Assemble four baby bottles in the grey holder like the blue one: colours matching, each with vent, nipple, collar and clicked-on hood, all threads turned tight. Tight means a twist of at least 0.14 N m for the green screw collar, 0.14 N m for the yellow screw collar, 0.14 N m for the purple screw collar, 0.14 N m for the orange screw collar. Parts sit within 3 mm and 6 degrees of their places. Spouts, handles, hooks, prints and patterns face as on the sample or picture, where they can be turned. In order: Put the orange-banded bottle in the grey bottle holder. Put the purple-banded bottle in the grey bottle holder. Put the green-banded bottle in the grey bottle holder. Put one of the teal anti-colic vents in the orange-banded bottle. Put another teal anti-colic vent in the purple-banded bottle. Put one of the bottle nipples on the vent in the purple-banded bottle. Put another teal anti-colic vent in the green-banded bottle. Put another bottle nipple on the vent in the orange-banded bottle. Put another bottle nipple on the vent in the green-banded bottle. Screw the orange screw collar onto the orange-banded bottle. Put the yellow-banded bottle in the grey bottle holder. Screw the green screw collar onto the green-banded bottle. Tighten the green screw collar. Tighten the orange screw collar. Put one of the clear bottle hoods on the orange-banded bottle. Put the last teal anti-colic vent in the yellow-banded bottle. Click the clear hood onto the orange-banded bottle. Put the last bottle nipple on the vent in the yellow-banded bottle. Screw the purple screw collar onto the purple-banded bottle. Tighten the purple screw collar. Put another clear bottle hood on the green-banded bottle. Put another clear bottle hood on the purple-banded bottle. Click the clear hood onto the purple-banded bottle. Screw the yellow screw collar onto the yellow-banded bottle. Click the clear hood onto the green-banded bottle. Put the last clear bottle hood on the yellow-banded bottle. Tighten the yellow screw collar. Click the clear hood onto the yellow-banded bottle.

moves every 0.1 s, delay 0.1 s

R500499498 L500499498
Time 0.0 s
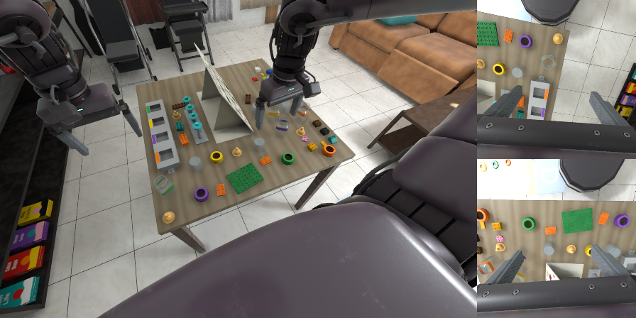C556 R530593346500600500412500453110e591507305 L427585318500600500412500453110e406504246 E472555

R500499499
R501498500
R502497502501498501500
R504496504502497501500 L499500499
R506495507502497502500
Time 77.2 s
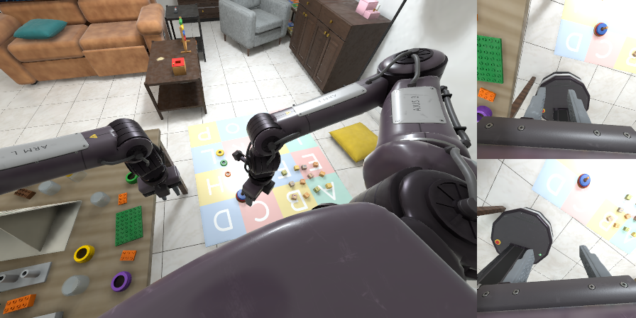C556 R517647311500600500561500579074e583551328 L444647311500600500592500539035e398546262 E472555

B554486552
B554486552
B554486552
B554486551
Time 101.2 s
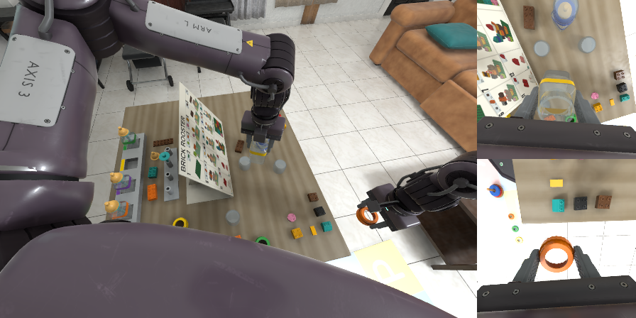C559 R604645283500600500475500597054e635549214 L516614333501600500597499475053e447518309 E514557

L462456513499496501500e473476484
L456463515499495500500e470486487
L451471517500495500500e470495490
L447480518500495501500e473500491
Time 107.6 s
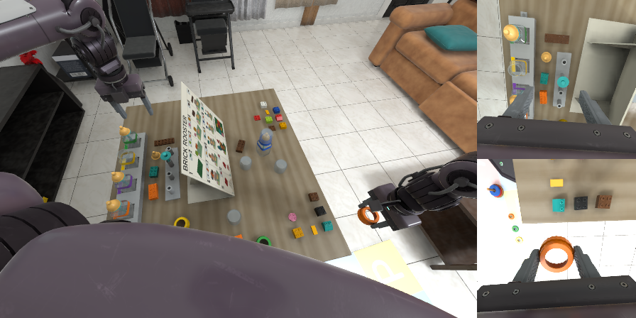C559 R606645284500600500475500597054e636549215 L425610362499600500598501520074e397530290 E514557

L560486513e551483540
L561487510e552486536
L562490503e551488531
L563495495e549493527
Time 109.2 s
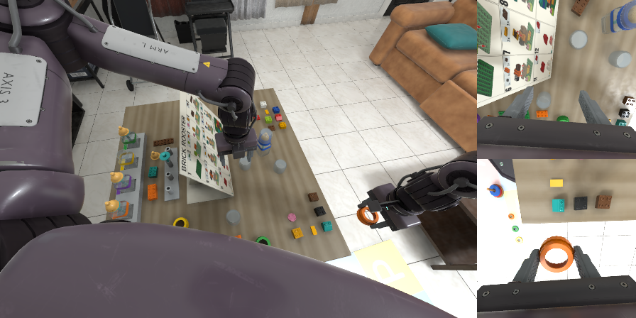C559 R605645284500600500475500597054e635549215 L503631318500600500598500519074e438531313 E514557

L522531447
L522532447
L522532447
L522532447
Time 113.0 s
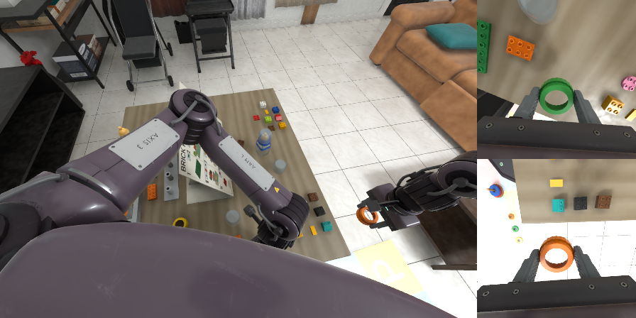C559 R604645284500600500475500597054e635549215 L524662266501600500574500567054e479564310 E514557

L502462497500466501500e491451509
L502472497500474501500e486468508
L501482498500483500500e482480507
L501492498500492500500e480488508
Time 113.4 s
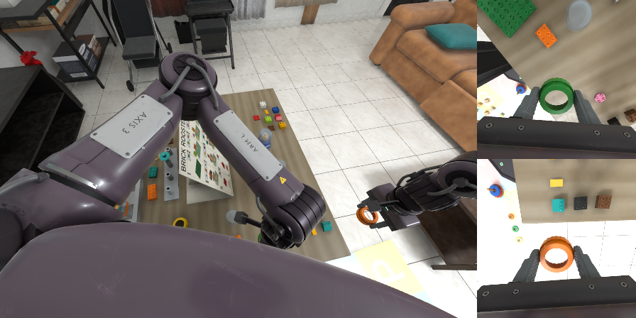C559 R604646284500600500475500597054e634549215 L524647266500600500538500592054e481549311 E514557

hold
L501501498
hold
hold
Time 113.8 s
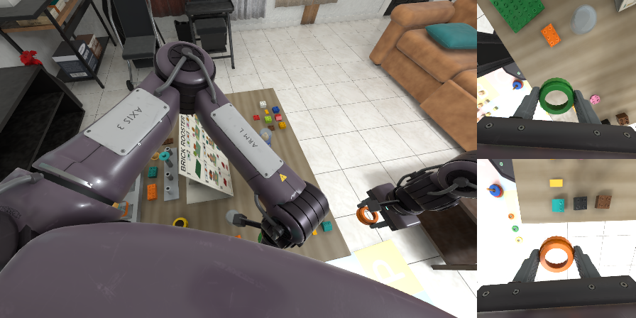C559 R604645284500600500475500597054e635549215 L524645266500600500535500594054e481547311 E514557

B498501497
B493502493
B488504488
B482505483
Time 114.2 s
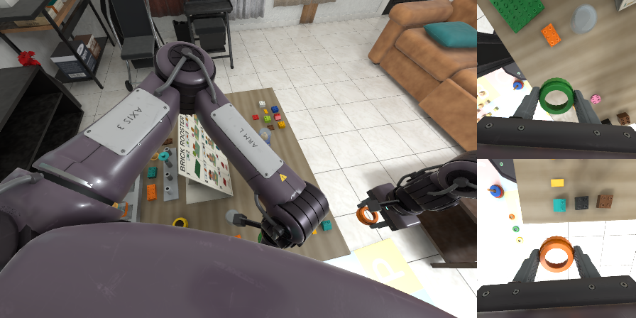C559 R604645283499600500475500597054e633549212 L523645266500600500534500594054e480547309 E514557

B476506477
B468506473
L508503501500499501500 B461505470
B459509463
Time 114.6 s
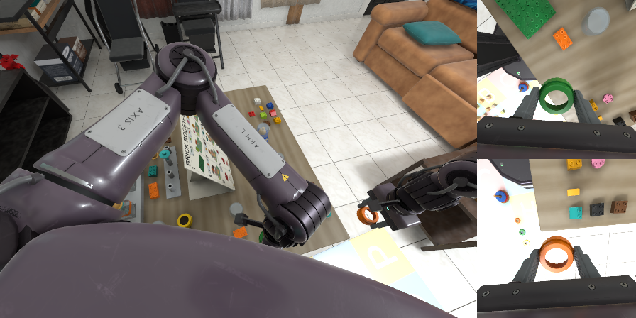C559 R611643286502600501475500597054e645550214 L531645268502600500534499594054e494549311 E514557

R518510504500500502500 B460513459
B459516456
B456519453
R494498500 B451521449
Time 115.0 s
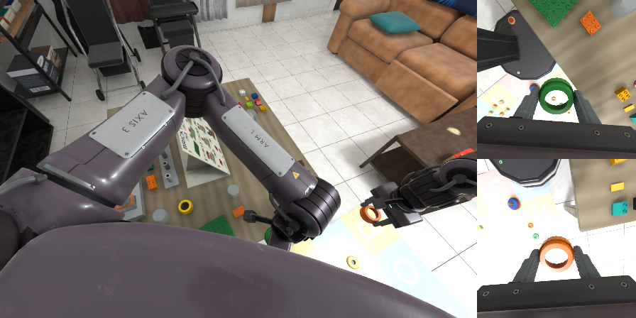C558 R611646288499600500475499597054e638550217 L531646271499600500534500594054e488549313 E514557

B446522445
B441523439
B437524436
B436524438
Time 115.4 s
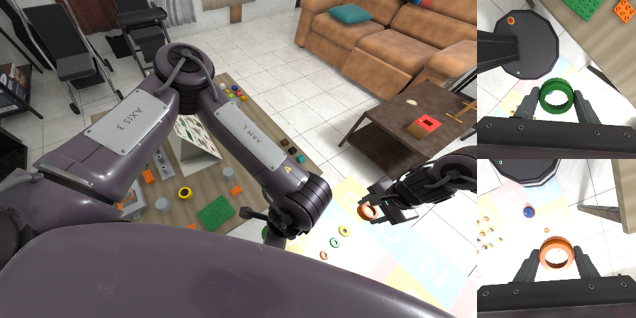C557 R608646294499600502475498597054e634550228 L527646277500600501534499594054e481549322 E514557

B436524438
B435524437
B434524433
B434523431
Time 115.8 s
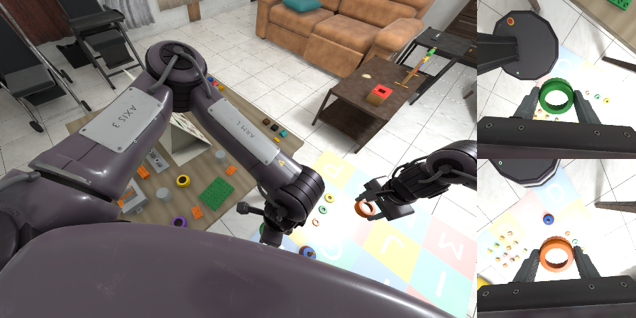C558 R606646292500600500475500597054e634549224 L526646276500600500534500594054e479548318 E514557

B434523430
B432525431
B430526431
B431526432
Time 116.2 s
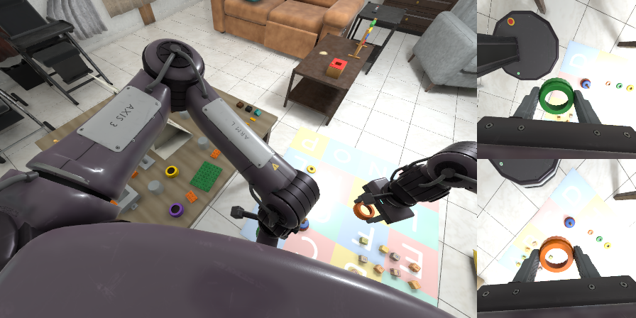C558 R601645290500600501475499597054e629548222 L521646274500600500534500594054e473547318 E514557

B434525433
B435524434
B436523435
B438522437
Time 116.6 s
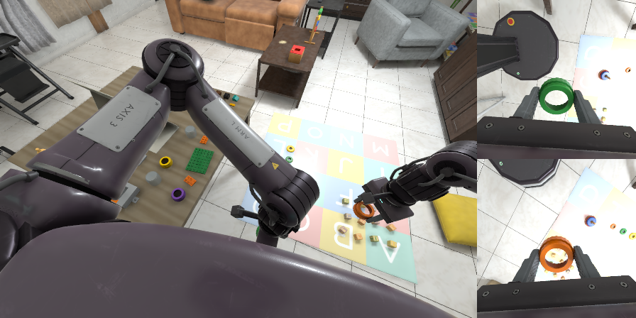C558 R602646291499600500475500597054e629548222 L522646274500600500534500594054e473547317 E514557

B440521440
B442520443
B445519446
B449518449
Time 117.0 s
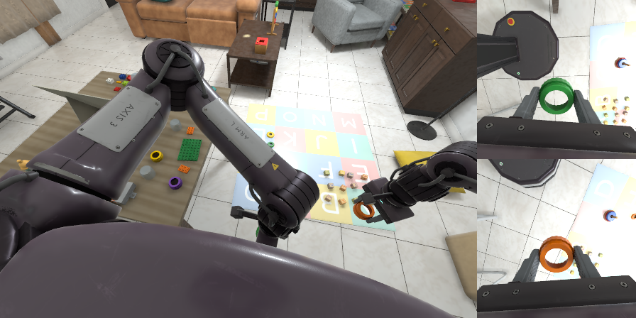C558 R602646291500600501475499597054e630548224 L522646274500600500534500594054e474547319 E514557

B453517453
B456515456
B460513460
B464512464
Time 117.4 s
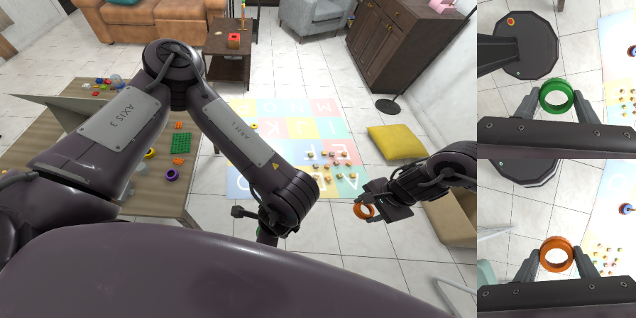C558 R602646291500600501475499597054e631548226 L522646274500600500534500594054e474547319 E514557

B469511469
B473509474
B478507479
B483505483
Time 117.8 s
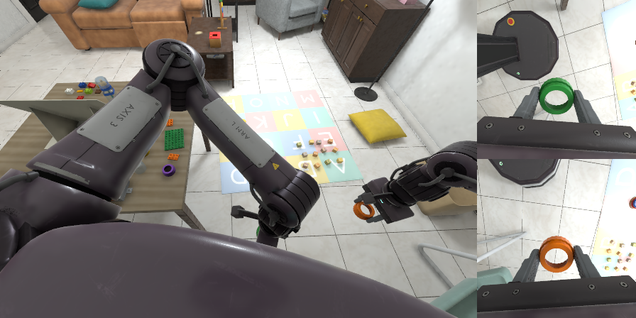C558 R602646291500600501475499597054e631548228 L522646274500600500534500594054e474547320 E514557

B488503488
B493502493
hold
hold
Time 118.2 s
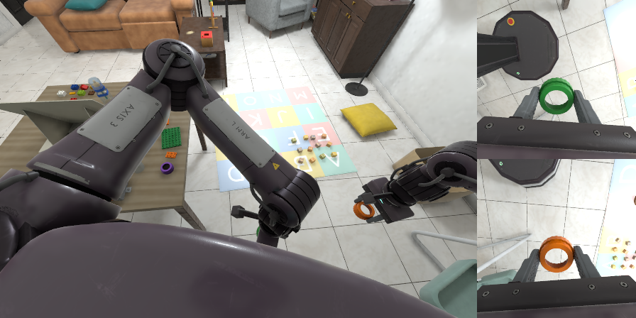C558 R602646291500600501475499597054e632549230 L522646274500600500534500594054e474547321 E514557

hold
B500503501
B501510505
B502519511
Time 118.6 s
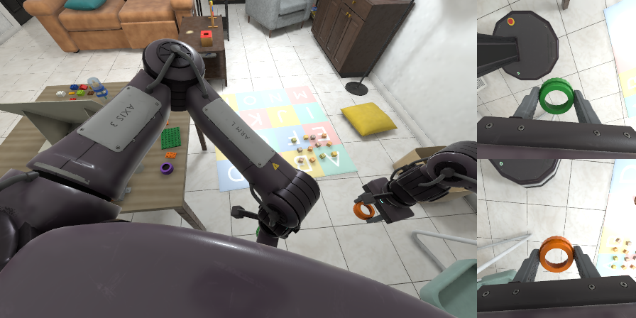C558 R602646290499600500475499597054e630548229 L521646274500600500534500594054e471547320 E514557

B503527517
B503535522
B504543527
B505550531
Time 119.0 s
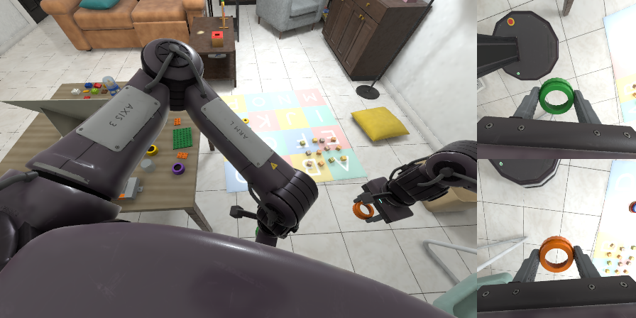C558 R601646291500600500475499597054e628548232 L521646274500600500534500594054e468547321 E514557

B506555534
B506560536
B506564539
B506566541
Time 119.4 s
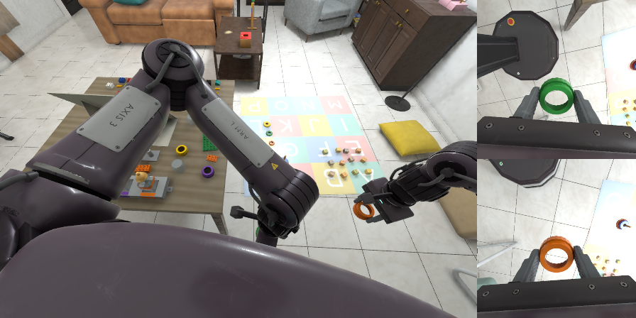C558 R602646291500600500475499597054e627548232 L521646274500600500534500594054e467547321 E514557

B506568542
B506568542
B506568542
B506566541
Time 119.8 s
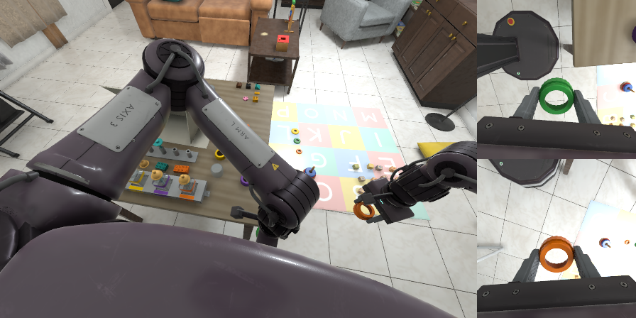C558 R602646290500600500475500597054e628548232 L522646273500600500534500594054e468547320 E514557

B506563539
B505559536
B505554533
B505548530
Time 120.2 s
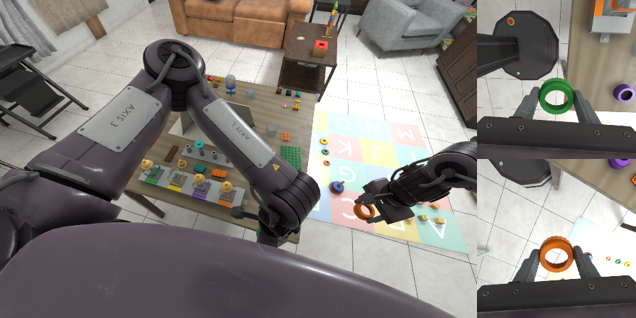C558 R603646290500600500475500597054e629548230 L522646273500600500534500594054e471547320 E514557

B504541526
B504533521
B503525516
B502517511
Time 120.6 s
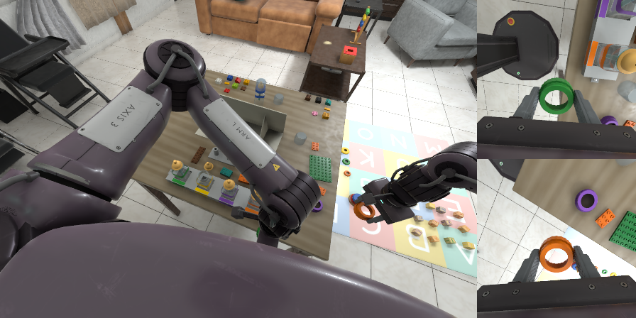C558 R603645290500600500475500597054e632548229 L523646273500600500534500594054e473547320 E514557

B501509505
hold
hold
hold
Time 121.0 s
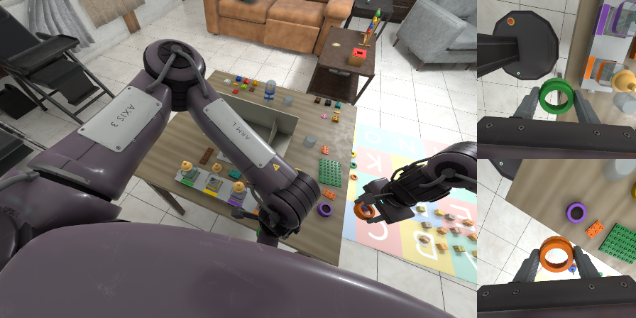C558 R603646290500600500475499597054e632548228 L522646273500600500534500594054e474547320 E514557

hold
hold
hold
hold
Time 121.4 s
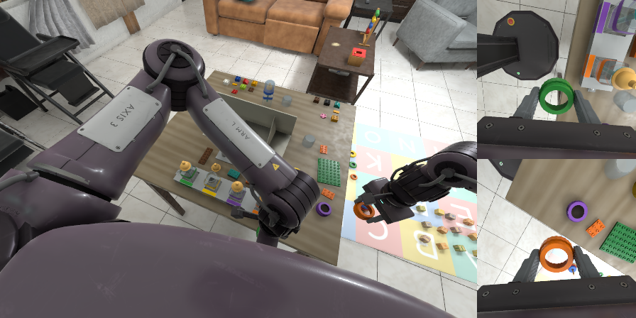C558 R602646290500600500475499597054e631548229 L522646274500600500534500594054e473547320 E514557

hold
R498499499 L498499500
R489497501 L493498505500496500500
R477495503500499500500 L485497512500492500500
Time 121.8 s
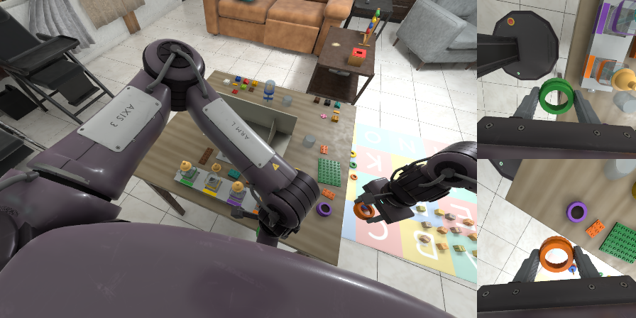C558 R601646291500600501475499597054e631548230 L521646274500600500533500594054e472547321 E514557

R460493507500498500500 L472495523500486500500
R445490510500498499500 L462493532500480500500
R437489510500498499500 L456492536500476500500
R436489510500497500500e480492553 L455492538500475500500e436490500
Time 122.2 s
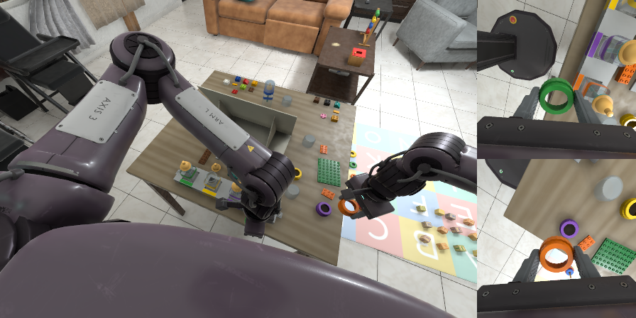C558 R583642294501600501472500596054e627547247 L509643285500600500509500600054e450545324 E514557

R437489510500497501500e473488555 L455492538500475500500e434489493
R438488509500498501500e464484556 L456491537500475500500e437492486
R437488509500498500500e459487553 L456492537501475500500e439495482
R437489510500497500500e453487549 L456492538501475500500e445497478
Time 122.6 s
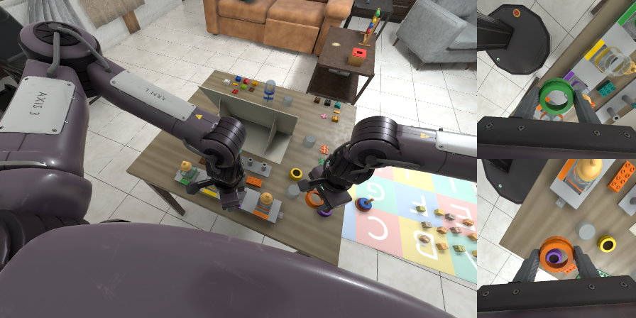C558 R556637299501600500469500595054e613541270 L490640302500600500470500596054e421541319 E514557

R438494510e448487544 L455491539500475500500e448498473
R443499509500498500500e450494536 L455491539500475500500e456500473
R460506506 L456492538500475501500e465501475
R479511503 L457492537500475501500e472502477
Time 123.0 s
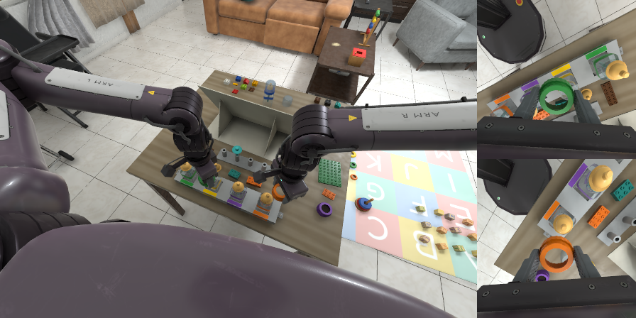C558 R531636303501600500465501594054e594538286 L471637320501600500437501577054e402541306 E514557

R494509500 L460496536500476501500e478504481
L464501533501478501500e485505486
L475508522501486501500e492504493
R500499499 L487512511
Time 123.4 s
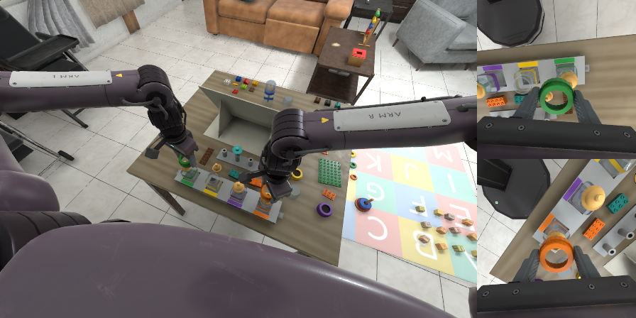C558 R527639304501600500465500594054e592540287 L453636335500600500414500551054e394543299 E514557

L496508503500499500500
hold
hold
hold
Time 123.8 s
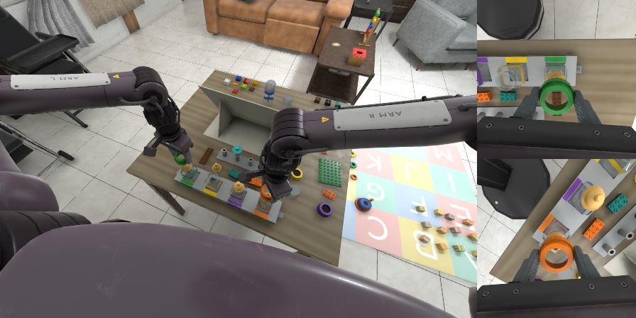C558 R527639304501600500465500594054e592540287 L451639337500600500413500549054e394543299 E514557

hold
hold
R501500499 L500498499
R502500498
R502499498 L501498499
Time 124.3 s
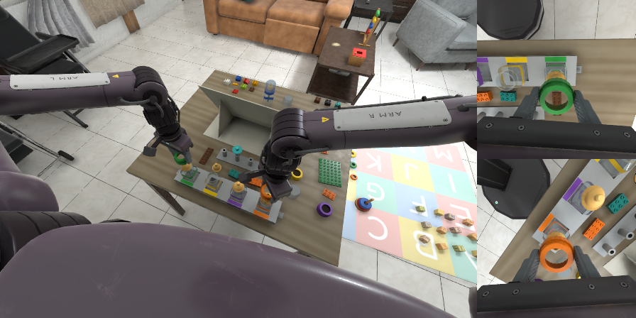C558 R527639304501600500465500594054e592540287 L451639337500600500413500549054e394543299 E514557

hold
hold
hold
R501504499 L500505497
R501510499 L500512496
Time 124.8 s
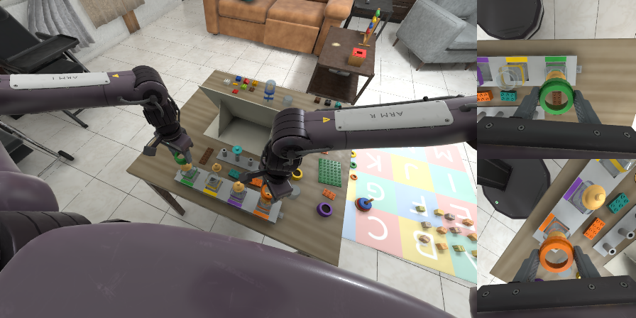C558 R527639304501600500465500594054e592540287 L451639337500600500413500549054e394543300 E514557

R501519499 L501521497
R501525499 L501527498
R501523500 L500523499
R501517499500499501500 L500514499
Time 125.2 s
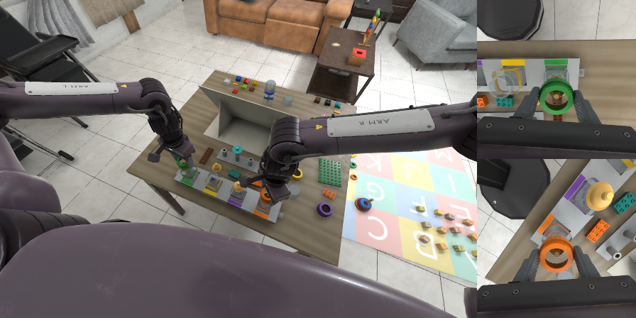C558 R528648304501600500465501594054e590546289 L451649336500600499413500549054e395547302 E514557

R500511498501492501500 L501506498
R501507498501483500500
R501503499500474500500 L501499499
R501501500500470500500 L501500500501499500500
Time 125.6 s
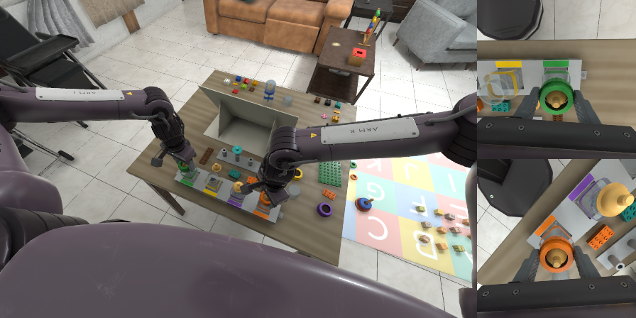C558 R527653304500600500449500586054e589546289 L451652336500600500413500549054e396548302 E514557

R500500500500480500500 L501502500500492500500
L501503499500483500500
L501502499500474500500e502501502
L500500499500470500500
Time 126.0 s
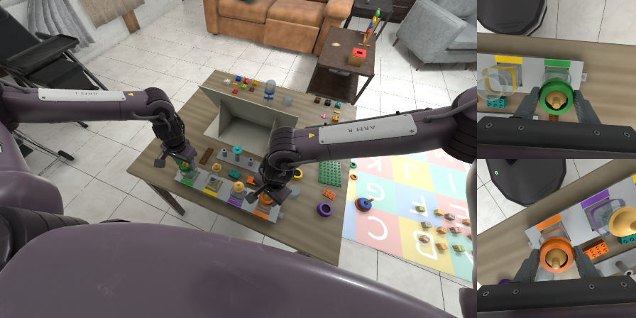C558 R527653304500600500430500571054e589545289 L452653336500600500406500533054e396548302 E514557

L500499499500481500500
L500500499500494500500
hold
hold
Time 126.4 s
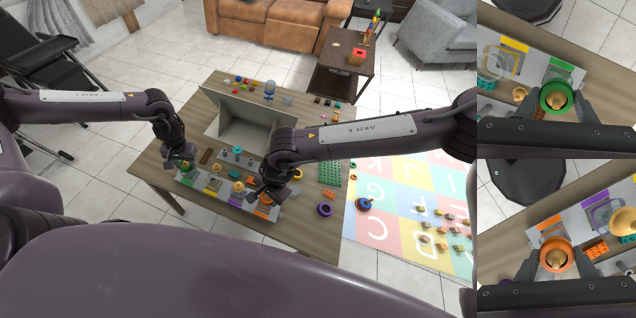C558 R527653304500600500430500572054e589545289 L451653337500600500400500510054e396549302 E514557

R501503498 L501502499
R501505498500502500500 L501505499500502500500
R500504499500515500500 L501505499501515500500
R500501500500531500500 L500504499501530500500
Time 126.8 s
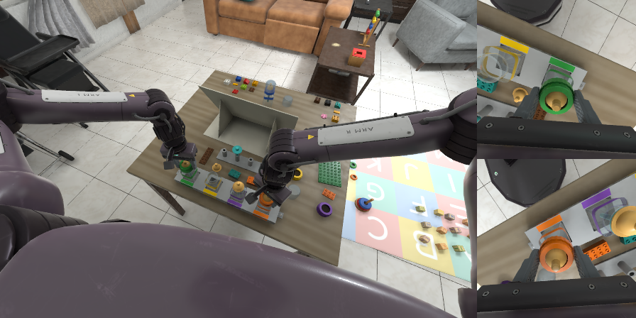C558 R527654304500600500437500578054e589547290 L452654337500600500402500519055e396549303 E514557

R501501499500545500500 L499503499500543500500
R501501499501553500500 L499503499500552500500
R500501499501556500500 L500503498501556500500
R500501499500558500500e505515497 L500503497500557500500
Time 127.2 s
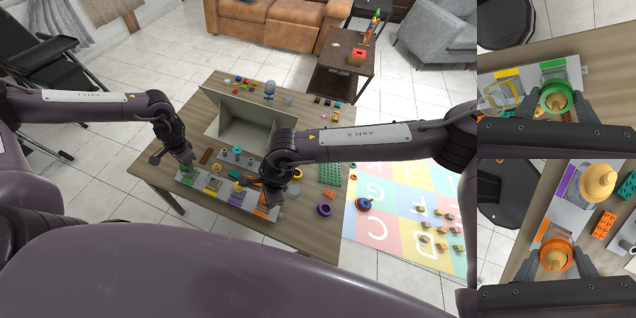C558 R527655304500600500507500600054e591553288 L451655337501600500440500580055e396549303 E514557

R500501499500558500500 L500501498500556501500e503502503
R501501499500557500500 L500501498500556501500
R500501499501557500500e503508498 L500501498500556500500
R500501499501558500500e500500500 L500500499500556500500
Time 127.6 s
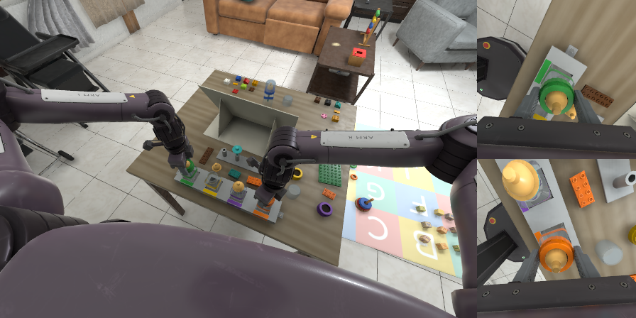C558 R527655304500600500581500559054e593558287 L451655337501600500520500598054e396548303 E514557

R500501499500558500500e500502500 L500500499501556501500e502503503
R500501500500557501500e500500500 L500500499501556501500
R500501500501557500500 L500500499500555500500
R500501500501557500500e498500501 L500500499500555500500e501503502
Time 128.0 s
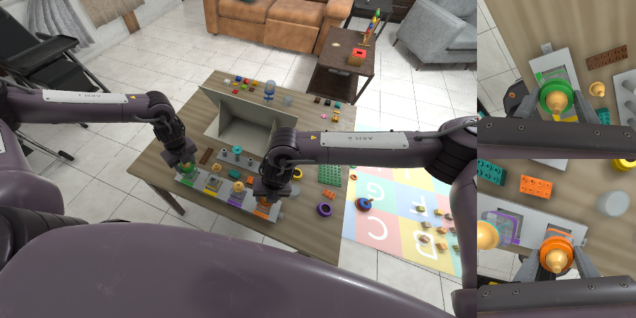C558 R527655304500600500597500477054e593559287 L451655337501600500586499550054e397548303 E514557

R500501500501557500500e499498501 L500500499500556500500
R500501500500557500500e500501500 L500500499501555500500
R500501500500557501500e500502500 L500500499501555500500e501502503
R500501500501557501500e499501500 L500501499500556501500
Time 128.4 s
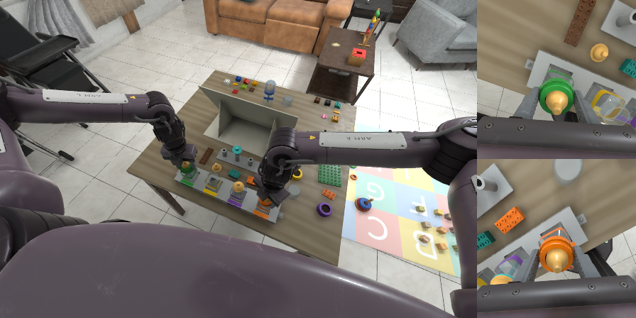C558 R527655304500600499545499411054e593558287 L451655337501600500595499469054e396549303 E514557

R500501500501557500500e500501500 L500501499500555500500
R500501501500558500500e501503499 L500501499500555500500e503500501
R500501501501557500500e500500500 L500501499501555500500e501505499
R501501500501557500500e502502499 L500501499501556500500
